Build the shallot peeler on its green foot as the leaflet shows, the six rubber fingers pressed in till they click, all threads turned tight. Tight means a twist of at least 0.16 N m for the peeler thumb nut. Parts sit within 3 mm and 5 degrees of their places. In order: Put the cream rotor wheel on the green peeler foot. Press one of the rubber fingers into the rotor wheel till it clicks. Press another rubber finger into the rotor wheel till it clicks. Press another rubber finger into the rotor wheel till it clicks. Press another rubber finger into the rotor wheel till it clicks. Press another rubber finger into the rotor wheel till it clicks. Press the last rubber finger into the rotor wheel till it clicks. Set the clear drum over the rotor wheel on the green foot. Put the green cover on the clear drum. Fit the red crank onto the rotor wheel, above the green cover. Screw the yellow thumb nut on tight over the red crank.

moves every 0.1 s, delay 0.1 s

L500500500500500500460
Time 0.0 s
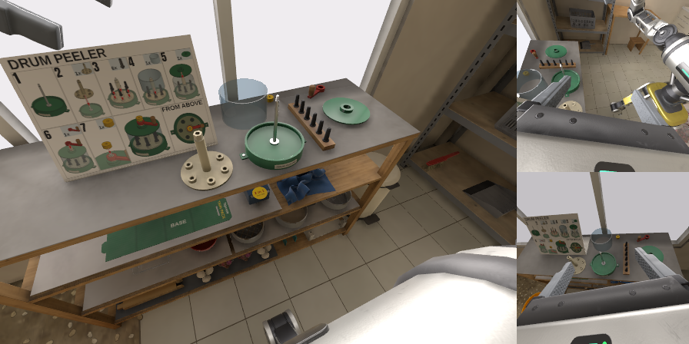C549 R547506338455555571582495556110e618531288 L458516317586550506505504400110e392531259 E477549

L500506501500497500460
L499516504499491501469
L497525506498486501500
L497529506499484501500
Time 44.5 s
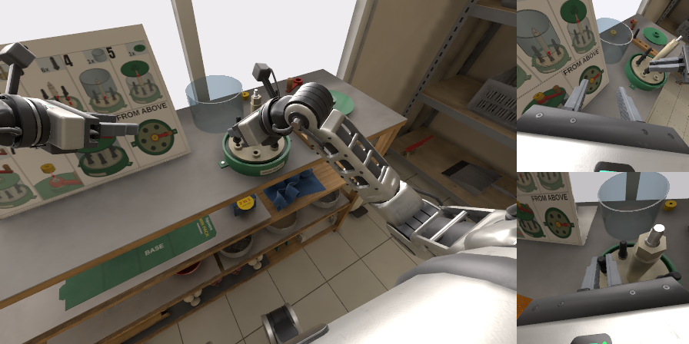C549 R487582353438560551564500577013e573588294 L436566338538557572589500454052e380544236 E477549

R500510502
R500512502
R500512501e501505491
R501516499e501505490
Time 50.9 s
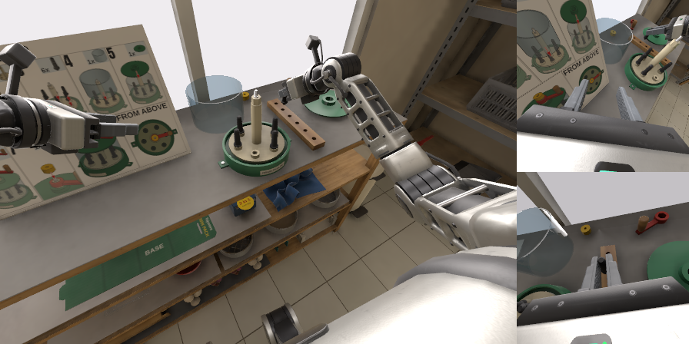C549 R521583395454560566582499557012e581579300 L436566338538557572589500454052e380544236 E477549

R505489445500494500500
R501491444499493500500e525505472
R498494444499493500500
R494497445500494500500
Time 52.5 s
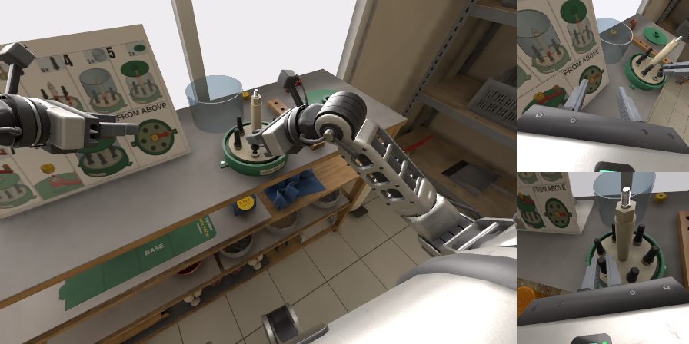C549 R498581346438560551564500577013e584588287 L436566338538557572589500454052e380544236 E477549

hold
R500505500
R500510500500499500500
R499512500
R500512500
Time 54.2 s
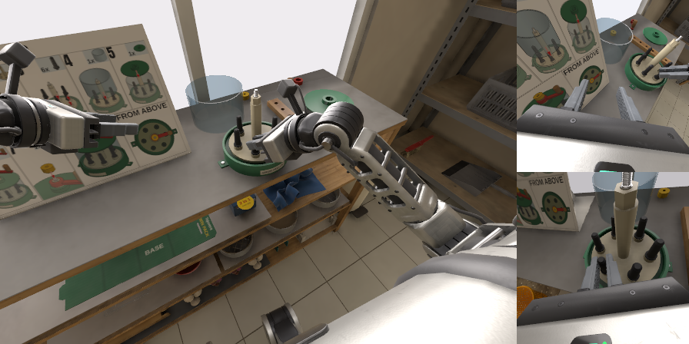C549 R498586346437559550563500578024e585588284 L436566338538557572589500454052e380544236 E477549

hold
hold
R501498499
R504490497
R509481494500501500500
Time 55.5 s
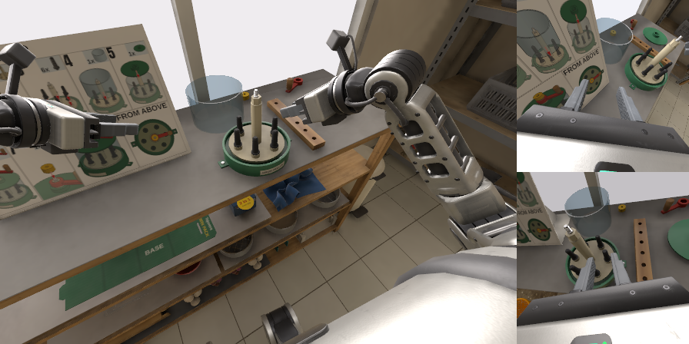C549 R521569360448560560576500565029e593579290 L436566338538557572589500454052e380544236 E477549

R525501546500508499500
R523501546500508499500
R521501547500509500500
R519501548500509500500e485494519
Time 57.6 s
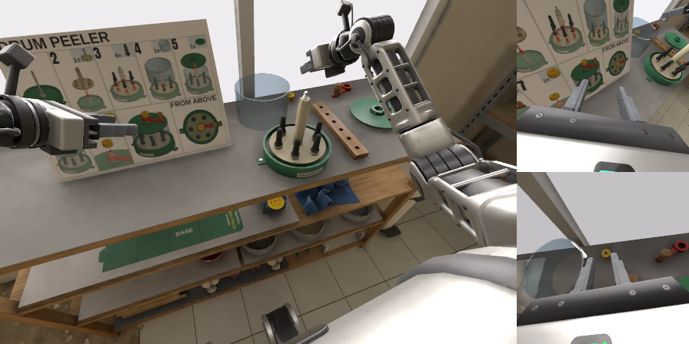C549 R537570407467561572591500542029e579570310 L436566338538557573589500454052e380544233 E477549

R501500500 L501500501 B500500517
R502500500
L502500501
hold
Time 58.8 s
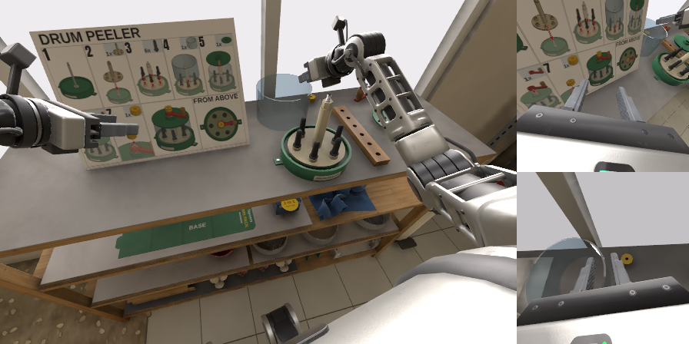C549 R537579409467561572591500542029e579573308 L436566338538557572589500454052e380544236 E477549

R499509503
hold
hold
R500500500500500500471
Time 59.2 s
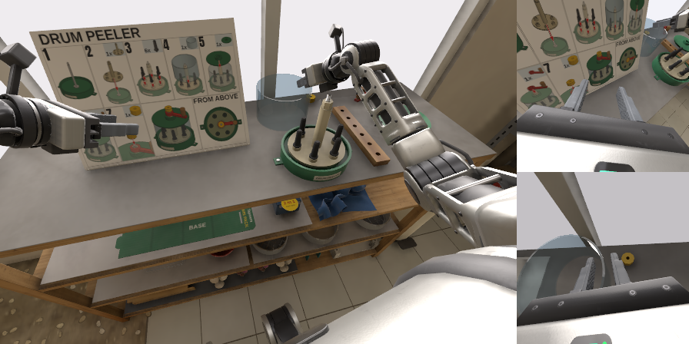C549 R536582410467561572591500542029e578573307 L436566338538557572589500454052e380544236 E477549

hold
hold
hold
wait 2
R501489498500501500500
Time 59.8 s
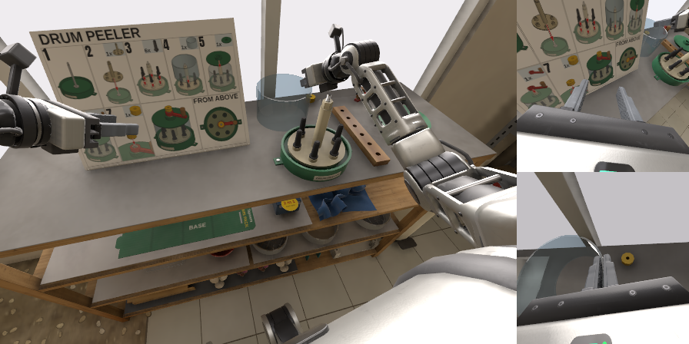C549 R536582410467561572591500542005e578573307 L436566338538557572589500454052e380544236 E477549

R502475496
R503459493
R505450489500501501500
R507446485500502501500e504485509
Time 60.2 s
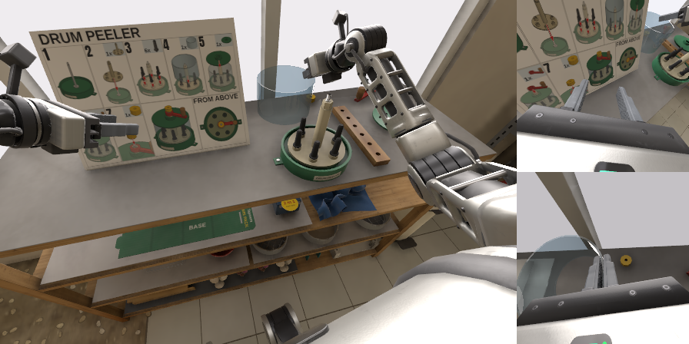C549 R537572408468562572591499541005e580570309 L436566338538557572589500454052e380544236 E477549

R508446483500502500500
R508448481
R509449478500502500500
R511452472
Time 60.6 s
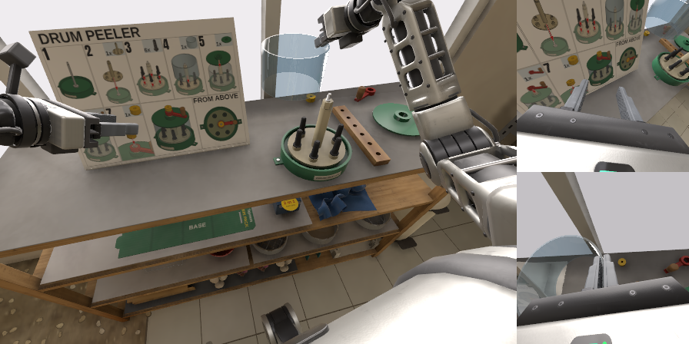C549 R541546400470562573592499539005e583560314 L436566338538557572589500454052e380544236 E477549

R513457467500501501500
R516469460500501501500e514493495
R518481454500502500500e524496486
R520493450500502500500e536497475
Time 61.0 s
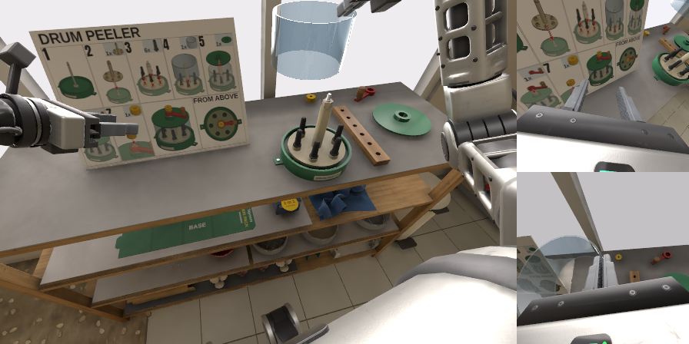C549 R547530384472561574593499537005e591556311 L436566338538557572589500454052e380544236 E477549

R520502451e542497467
R515510460499501500500e530504470
R509514473e514512479
R504511487
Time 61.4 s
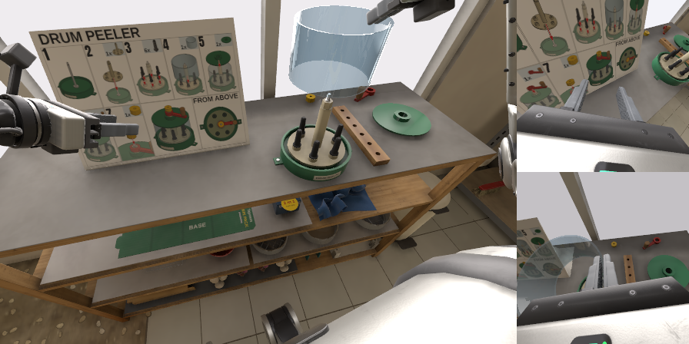C549 R554531366473561575594498535005e602556301 L436566338538557572589500453052e380544236 E477549

R502505496
R501500500500501501500
R500500500
hold
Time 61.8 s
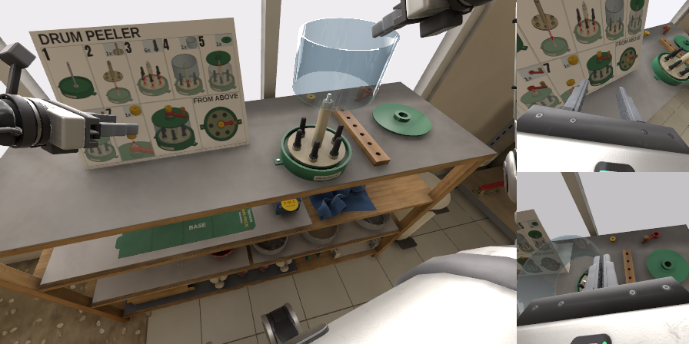C549 R555533363474561575594499534005e604559298 L436566338538557572589500454052e380544236 E477549

R500502500
R499511501
R498523501
R499537501
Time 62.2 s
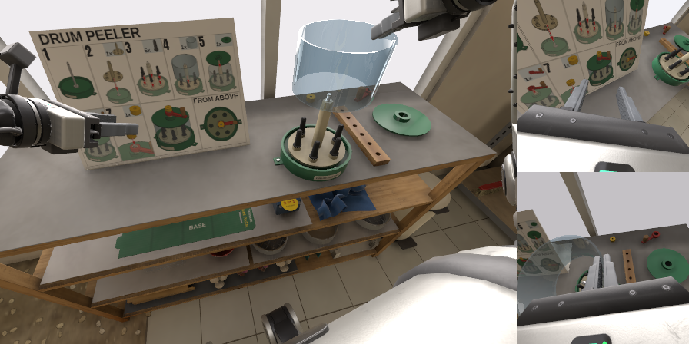C549 R555537363474561575594499534005e603563296 L436566338538557572589500454052e380544236 E477549

R500548500
R500552500
R500551500
R500543499
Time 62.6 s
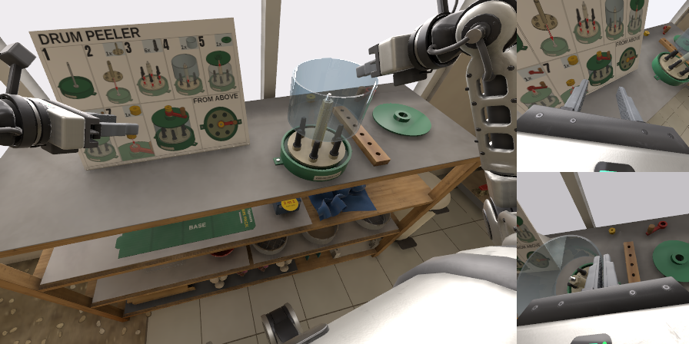C549 R555558363474561575594499534005e599579282 L436566338538557572589500454052e380544236 E477549

R500533499
R500518499
R499506500
R499500500
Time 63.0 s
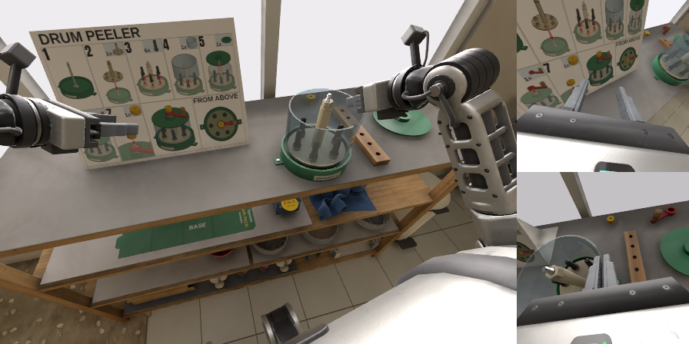C549 R555570363474561575594499534005e598583276 L436566338538557572589500454052e380544236 E477549

hold
R500500499
R501505499499500500500
R501510500
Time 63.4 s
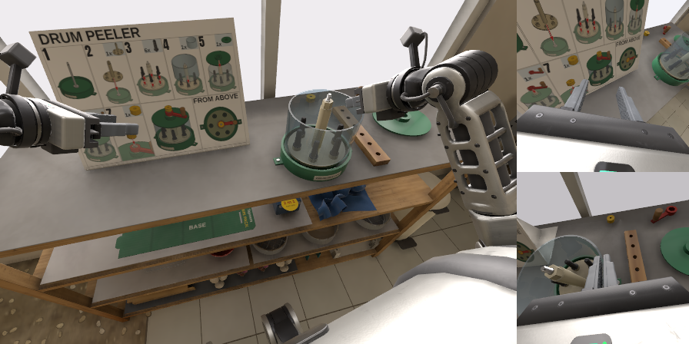C549 R555571363474562574594499534005e598583275 L436566338538557572589500454052e380544236 E477549

R500512500
R500511500
R500507499500500500500
R500502500
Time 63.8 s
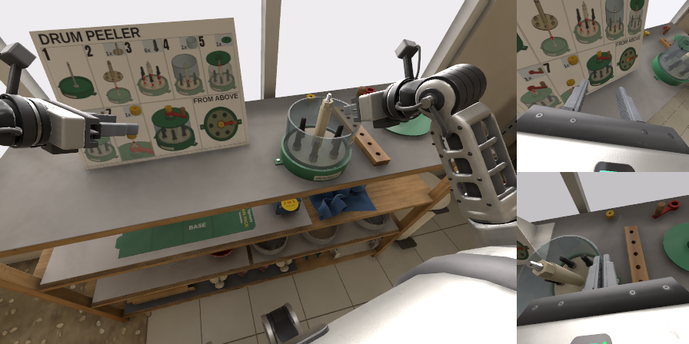C549 R555575363474562574594499534005e597585272 L436566338538557572589500454052e380544236 E477549

hold
hold
R500501500500500499517
hold
hold
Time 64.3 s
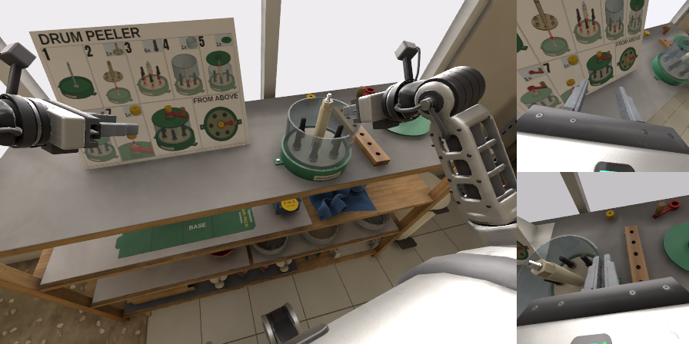C549 R555575363474562574594498534022e597585272 L436566338538557572589500454052e380544236 E477549

hold
R500498500
R500489500
R502479501e501493515
R510472504500502501500
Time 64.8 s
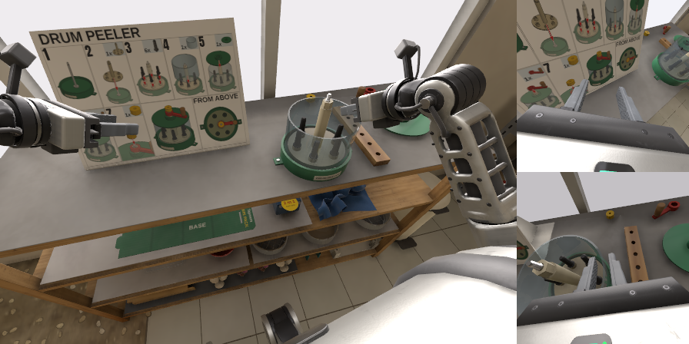C549 R555572363475562574594498534022e598584276 L436566338538557572589500454052e380544236 E477549

R521474508500504501540
R534487514500506500540
R542502518500507500540
R545511519501507501512
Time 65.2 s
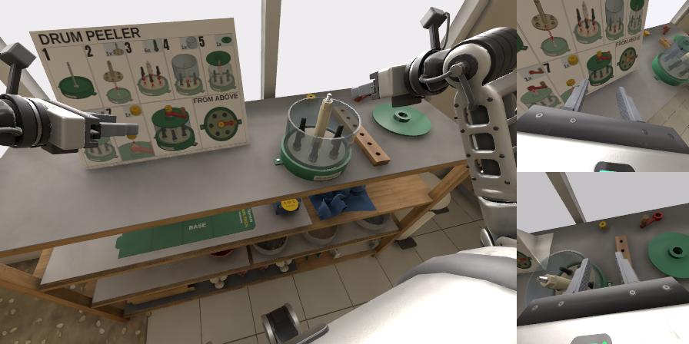C549 R566564368479562576596499527070e600580278 L436566338538557572589500454052e380544236 E477549

R545516518501507501500
R545518518501507500500
R544520518501508500500
R543521518501508500500
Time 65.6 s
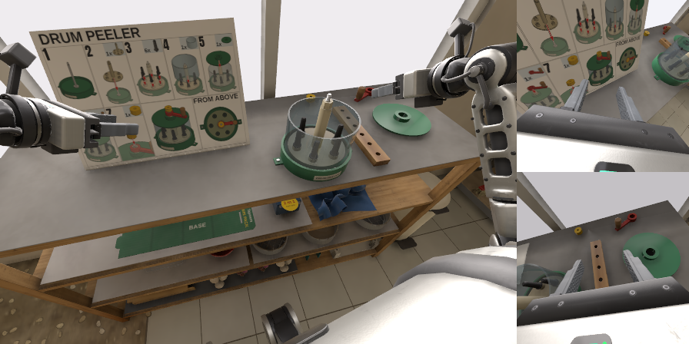C549 R584570375485561578598499519072e601581276 L436566338538557572589500454052e380544236 E477549

R543522517500507500500e497502501
R542523516500507500500
R539524516501507500500
R530523512501506500500
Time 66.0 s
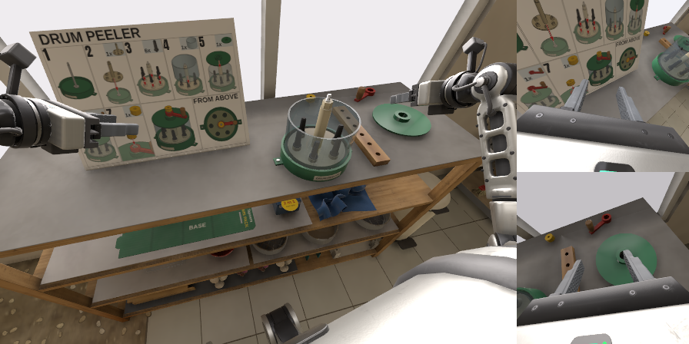C549 R605581383495560580600500507072e600581276 L436566338538557572589500454052e380544236 E477549

R519519507501505500500
R508511503
R502504501500501500500
hold
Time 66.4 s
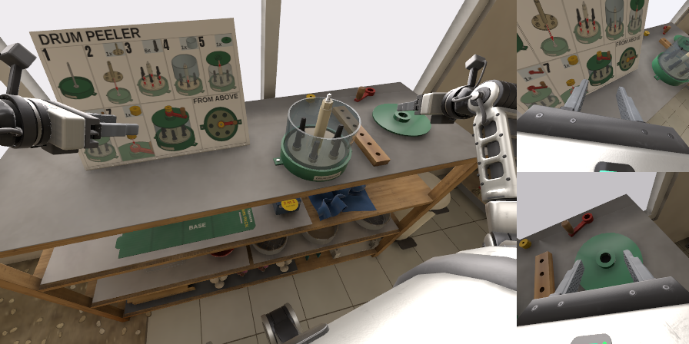C549 R612588386499559580600500501072e599582276 L436566338538557572589500454052e380544236 E477549

hold
R500506506
R500513511
R500516513
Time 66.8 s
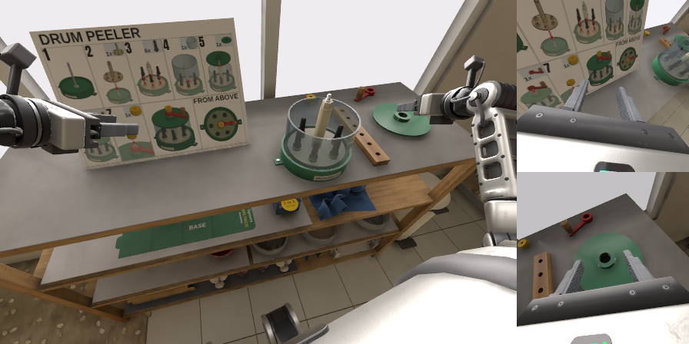C549 R612590388499560580600500501072e598582278 L436566338538557572589500454052e380544236 E477549

R500516512
R500516511
R500514509
R500508505
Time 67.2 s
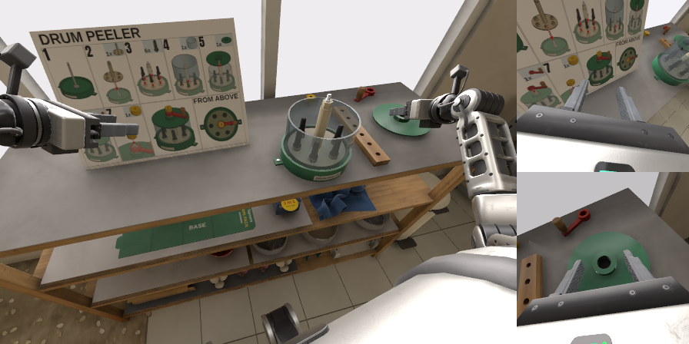C549 R612597393499560580600500501072e596582281 L436566338538557572589500454052e380544236 E477549

hold
R500500500
R500500500500500499460
R500500500500500500460
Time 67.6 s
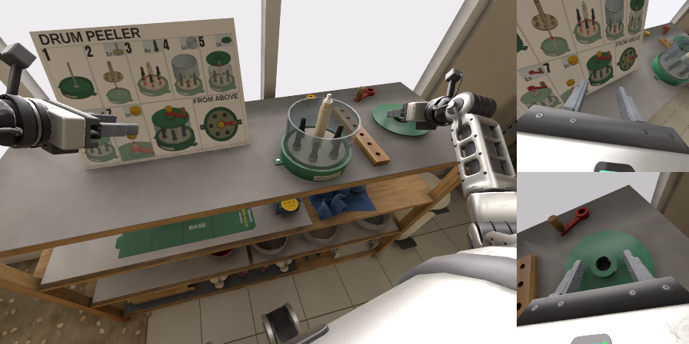C549 R612598394499559580600500501072e596582281 L436566338538557572589500454052e380544236 E477549

R500500500500500500460
R500500500500500500460
R500500500500500500490
R500500500500500500490
R500500500500500500490
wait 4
R499489500500499500500
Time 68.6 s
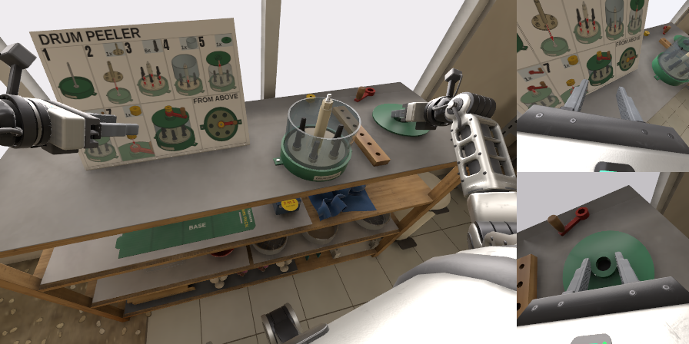C549 R612598394499559580600500501044e596582281 L436566338538557572589500454052e380544236 E477549

R496475500500497500500
R487461500501495500500e506491506
R476456499500492500500e505490508
R467456498500490500500
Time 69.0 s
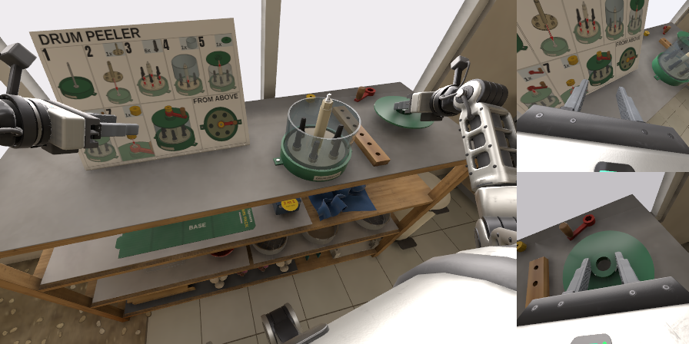C549 R609589394496559580600500505044e598580283 L436566338538557572589500454052e380544236 E477549

R460460497500490500500
R455464495500490501500
R453466492500490501500
R454468487500490500500
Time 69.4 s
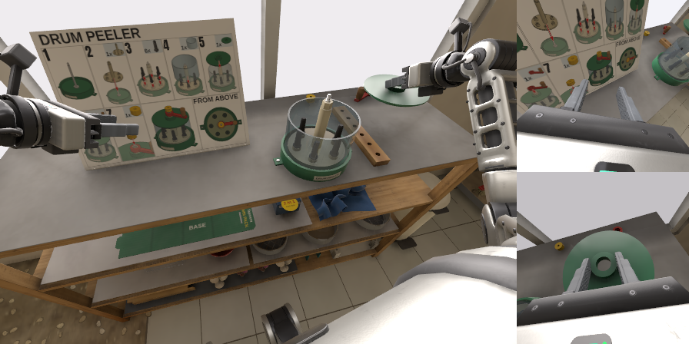C549 R590570392483560578598500521044e600574288 L436566338538557572589500454052e380544236 E477549

R455470481500490500500e499496508
R456472476500490500500e498498506
R456473473500490501500
R458474470500490501500
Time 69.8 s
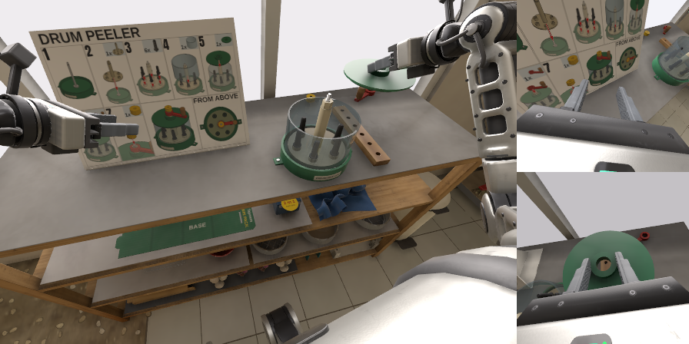C549 R570556383472560575593500535044e600572291 L436566338538557572589500454052e380544236 E477549

R459476468500490500500
R459478466500490500500
R459481464500490500500e497496508
R459489463500490501500e494501507
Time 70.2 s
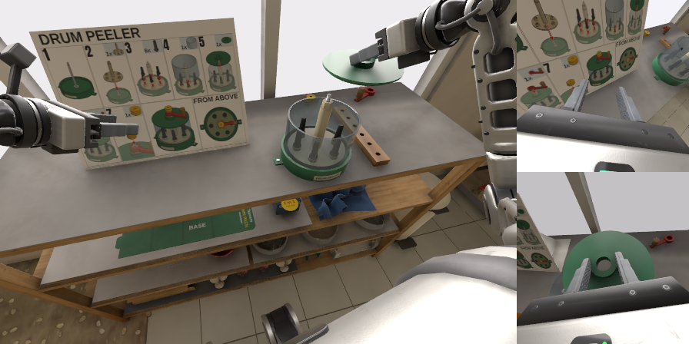C549 R552546369461560570587500549044e600569294 L436566338538557572589500454052e380544236 E477549

R460498464500490501500e494505503
R471512474500491501500
R484521486500494500500
R494516495500497500500
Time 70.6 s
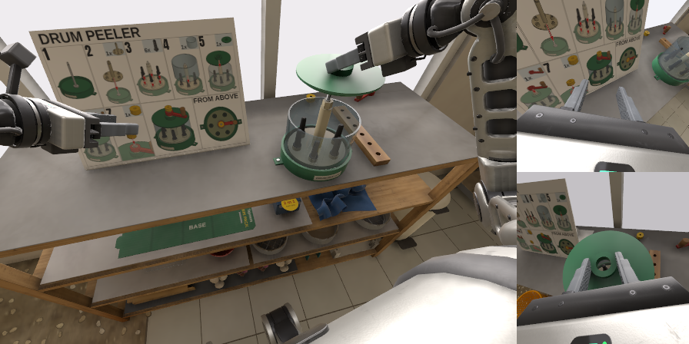C549 R538548356452559564580500560044e598574292 L436566338538557572589500454052e380544236 E477549

hold
R500500500
hold
R500502501
R500510501
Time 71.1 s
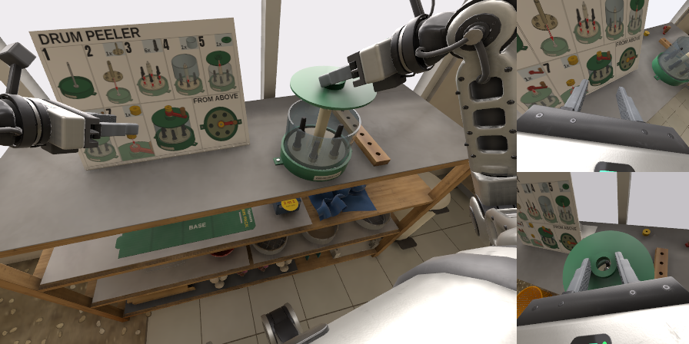C549 R537551355451559564579500561044e598575291 L436566338538557572589500454052e380544236 E477549

R500519501
R500522501500500501500
R500521500
R501520500500500500500
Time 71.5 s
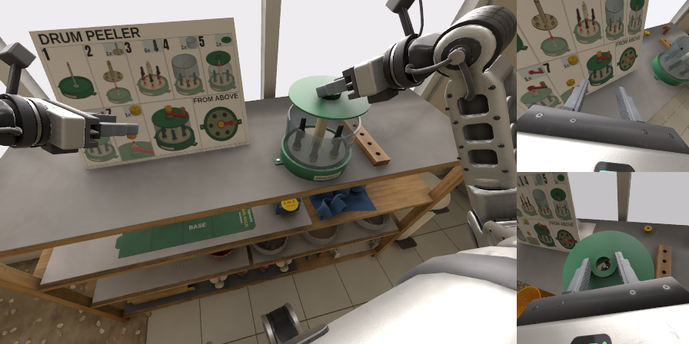C549 R537559355450559564579501561044e597580284 L436566338538557572589500454052e380544236 E477549

R501519500
R500519500
R500517500
R500511499
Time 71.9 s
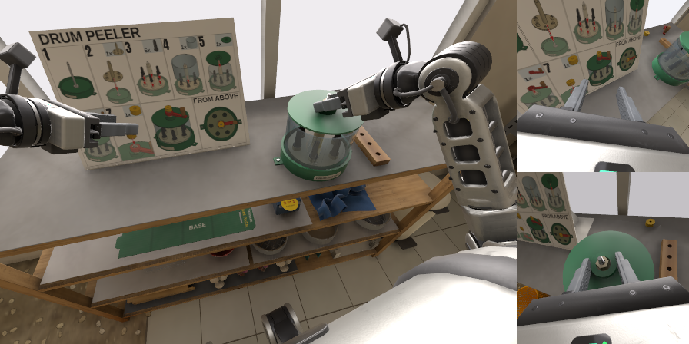C549 R537567355450559564579500561044e596584277 L436566338538557572589500454052e380544236 E477549

hold
hold
hold
R499502500499500499522
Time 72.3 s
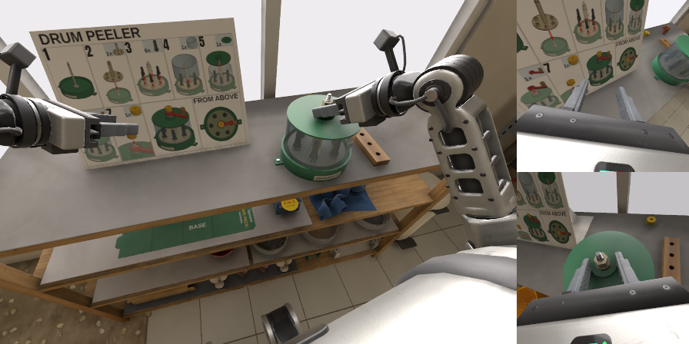C549 R537568355450559564579500561044e596585277 L436566338538557573589500454052e380544236 E477549

hold
hold
hold
R502494498
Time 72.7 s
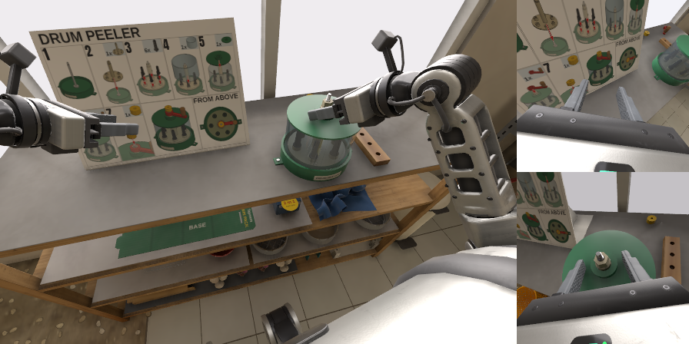C549 R537569355451559564579500561066e596585277 L436566338538557572589500454052e380544236 E477549

R504483496
R506470499500501501500
R508459508500503501500e504479531
R513462522500504500480e504475533
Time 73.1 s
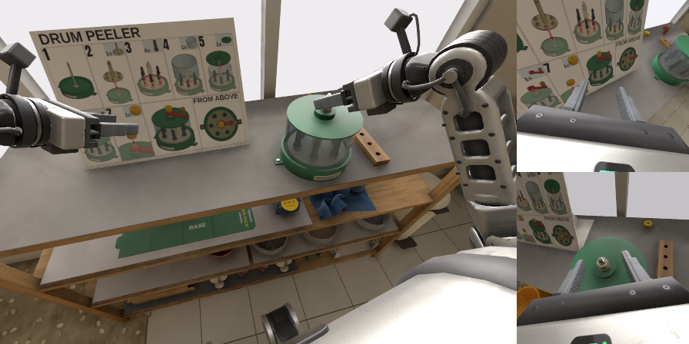C549 R539560355451559564580501560066e597581281 L436566338538557572589500454052e380544236 E477549

R519475536500504500500e504478526
R524490544501505500500e502485516
R526502546501505500500e499492510
R526511546501505500500
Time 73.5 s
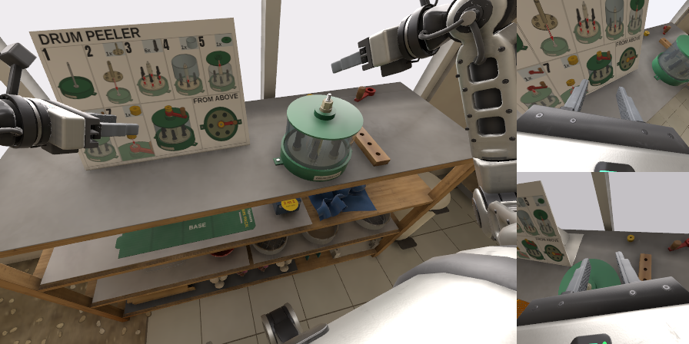C549 R548551371456559568584500554046e598572293 L436566338538557572589500454052e380544236 E477549

R526517546501505501500
R527520545501504501500
R528521544501504500500
R530522542501505500500
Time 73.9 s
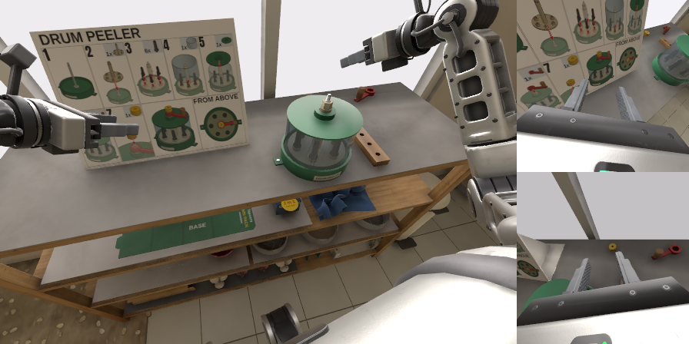C549 R561559393460558571587501548046e597569297 L436566338538557572589500454052e380544236 E477549

R531524539501505500500
R532527536501505500500e490499510
R534529532501505500500e490499510
R536532528501505499500e492498509
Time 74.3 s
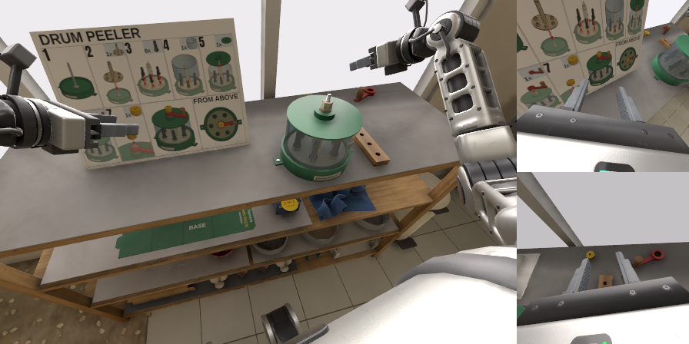C549 R575570409465557574591501542046e593568302 L436566338538557572589500454052e380544236 E477549

R536534525501505499500
R530535520501505500500
R520532513501504500500
R511523507
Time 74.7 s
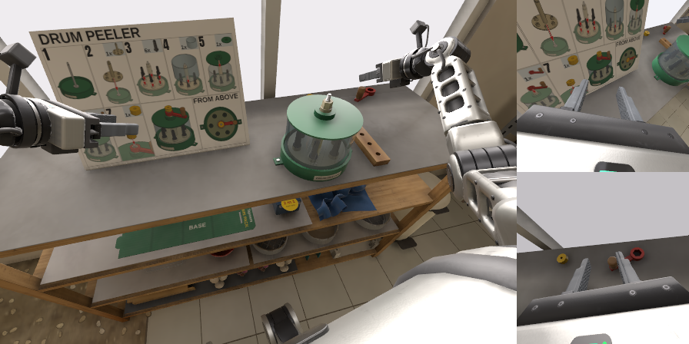C549 R588583417470556577593501536046e590566306 L436566338538557572589500454052e380544236 E477549

R504511502
hold
R500501500500501500500
hold
